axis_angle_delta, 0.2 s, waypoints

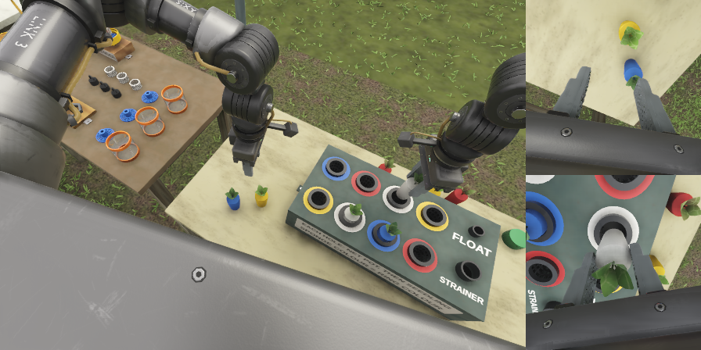R 483 -239 192, 0 0 -100, 99 14 0, 37. L 423 149 190, 0 0 -100, -100 -4 0, 50. Base. Camera 112 21 727, 46 15 -87, 31 -95 0

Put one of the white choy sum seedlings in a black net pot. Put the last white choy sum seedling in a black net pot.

right position: -0.1 -0.2 -4.4; rotation: -0.62 0.75 -0.24 0.1; gripper: 3.4
left position: 0.0 0.0 0.0
base: 0.0 0.0 0.0
